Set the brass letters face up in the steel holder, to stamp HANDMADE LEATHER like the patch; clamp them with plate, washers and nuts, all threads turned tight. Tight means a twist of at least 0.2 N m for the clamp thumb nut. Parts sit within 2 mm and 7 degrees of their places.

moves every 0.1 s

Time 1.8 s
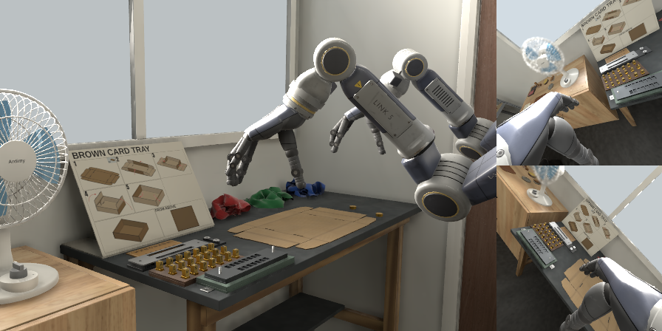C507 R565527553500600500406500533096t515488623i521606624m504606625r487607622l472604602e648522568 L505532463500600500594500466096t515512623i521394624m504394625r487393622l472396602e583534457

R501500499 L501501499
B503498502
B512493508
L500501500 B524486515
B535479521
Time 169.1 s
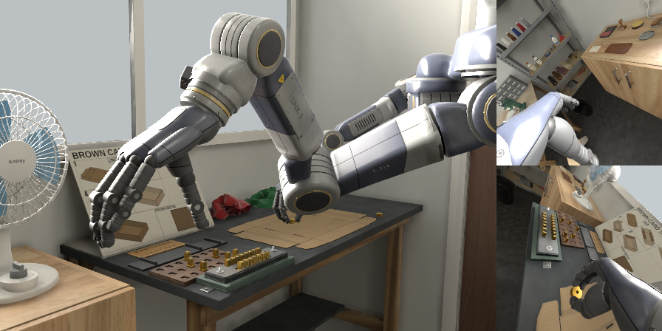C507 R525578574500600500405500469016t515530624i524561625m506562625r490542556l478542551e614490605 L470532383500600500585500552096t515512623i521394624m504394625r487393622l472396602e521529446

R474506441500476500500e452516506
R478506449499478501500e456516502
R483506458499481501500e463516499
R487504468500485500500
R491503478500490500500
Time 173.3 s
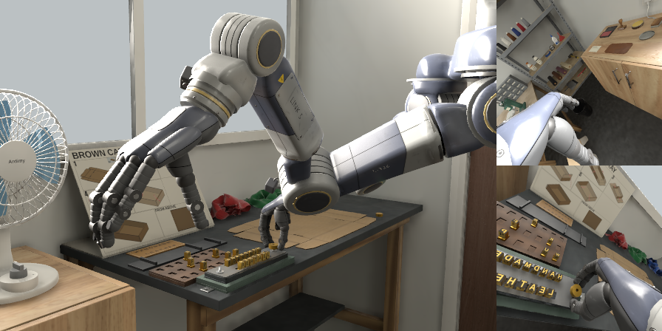C507 R514586545500600500439500580027t514526624i523567625m507569626r490543556l478542551e578548584 L470532383500600500585500552096t515512623i521394624m504394625r487393622l472396602e521529446

R502501498
R504501494
R507501494
R510501499
R513501503i499495499m500497499
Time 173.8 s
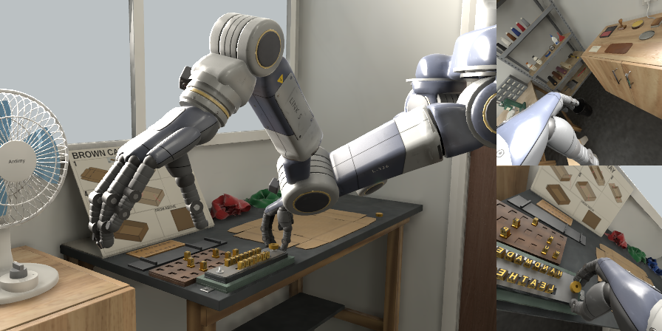C507 R516586544500600500439499580031t514526624i525573626m507570626r490543556l478542551e579549584 L469532383500600500585500552096t515512623i521394624m504394625r487393622l472396602e521529446

R515502503i499492498
R512502504i498489498
R503501507i498487497
R493501509i499488497
R485501508m500501500e494494503
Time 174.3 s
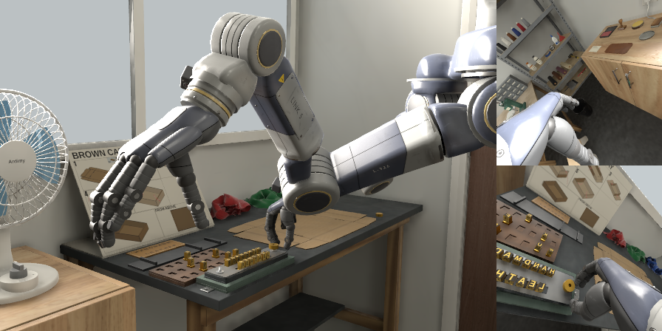C507 R517586548500600500439500580024t514525624i523561623m507568625r490543556l478542551e583548586 L470532383500600500585500552096t515512623i521394624m504394625r487393622l472396602e521530446

R483500503i500498500e488494500
R484500495t501500500i500506502r500499502l500499501e484498495
R486500488i500507502r500498503l500499503e482500492
R487501484t506504500e481501490
R493501482r500500502e484502489
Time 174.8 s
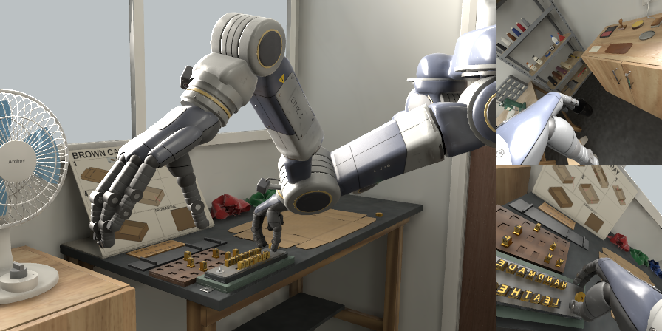C507 R509586543500600500439500579028t514525624i523567625m507569625r490541559l478541553e574547582 L470532383500600500585500552096t515512623i521394624m504394625r487393622l472396602e521529446

R504501481i501501500r500500502l501500502e490504491
R511500487t501500500i501501500r500500503e497504495
R511500499t500499500i500501500r500500503e505502502
R509501508i500501500r500500503l500500502e511500507
R512502511m499496499e514500508
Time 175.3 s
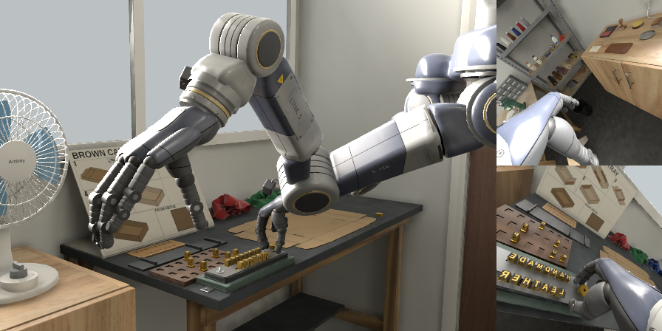C507 R512586541500600500439500579031t515525624i524568625m508574626r490541563l478540556e574548581 L469532383500600500585500552096t515512623i521394624m504394625r487393622l472396602e521529446

R515501510m498494499r500500502l500500502e515500508
R515501509m498492498e514500507
R515501506m498491498r500499501e513500506
R515501503i499495499m499494498l501499501e511500505
R510501504i498492499m501500500
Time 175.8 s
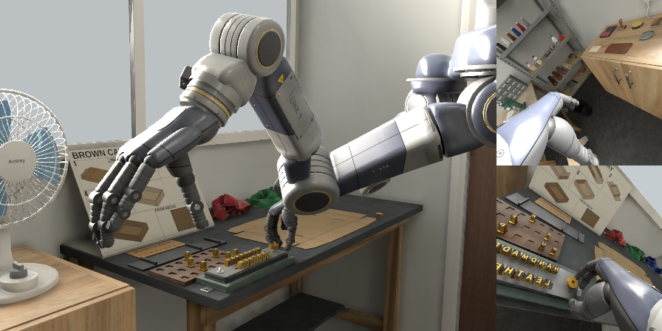C507 R519586545500600500440500580030t515525624i525575626m505565624r490540565l478540558e581548585 L470532383500600500585500552096t515512623i521394624m504394625r487393622l472396602e521529446

R502502508i498490499m501503501
R493501510i498490499
R486501509
R483501503i500501500r500500501l500500501
R483500495i501504500
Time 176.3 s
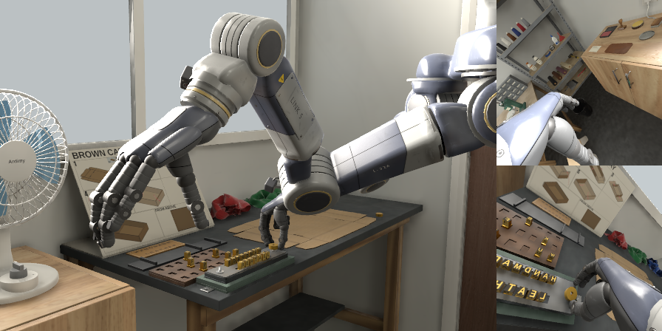C507 R513586548501600500439500580030t512522624i523566625m506568625r490540566l479539559e581547585 L470532383500600500585500552096t515512623i521394624m504394625r487393622l472396602e521529446

R486500488
R488500484e480499491
R493501482t504506500e483500491
R504501481t501502500e490503491
R511500487e498504495
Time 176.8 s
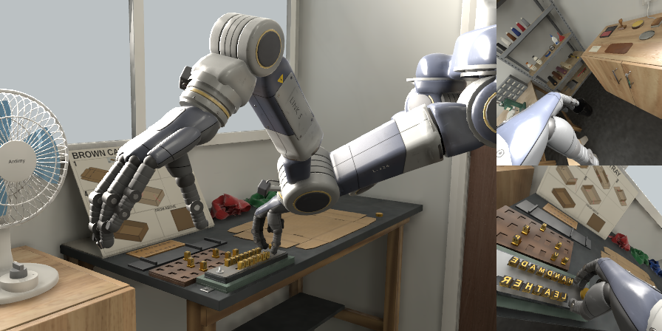C507 R510586539500600500439500580028t516526625i524569625m506569625r490540566l478539559e572548580 L470532383500600500585500552096t515512623i521394624m504394625r487393622l472396602e521529446

R510500499e505502502
R510501508e511500507
R513502511e514500508
R515502510m498495498e515500508
R515501509m498492498e514500507
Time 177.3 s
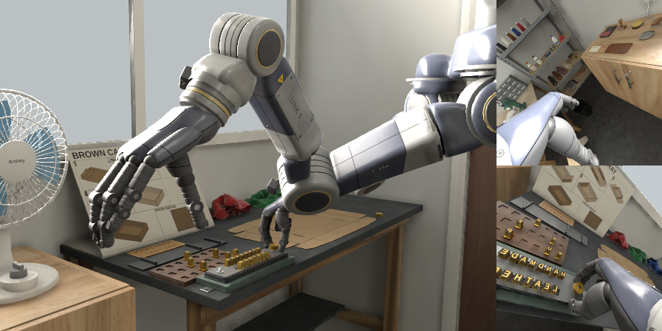C507 R515586543499600500439499579032t515525624i525572626m506573626r490540566l478539559e577548583 L470532383500600500585500552096t515512623i521394624m504394625r487393622l472396602e521529446

R515501507m499492498e513500506
R515501504i499495500m500494499e511500505
R510501504i498492499m501500500
R502501508i498490499m500502501
R493501509i499491499m500503501
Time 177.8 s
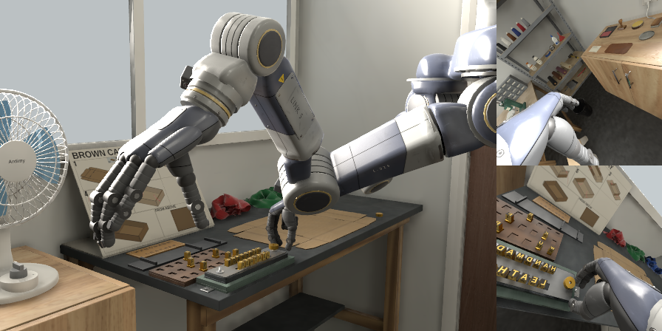C507 R518586547500600500439500580027t515525624i523568625m506568625r490540566l478539559e583548586 L470532383500600500585500552096t515512623i521394624m504394625r487393622l472396602e521529446

R486501508
R483501503i500501500
R483501495i500503500
R486500488t501501500i500503500
R488500484t504504499e480499491
